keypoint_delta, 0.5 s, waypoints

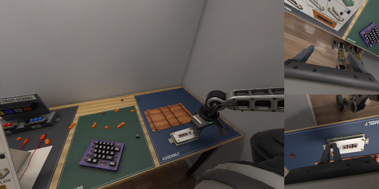R 278 433 277, 0 100 0, -94 0 -34, 11. L -398 220 -13, 0 100 0, 88 0 48, 110. Base. Head -29 36. Camera 1301, 0 58 81, 100 0 0

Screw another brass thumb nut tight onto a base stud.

R500508500496500498504500502 L500500500 E500500
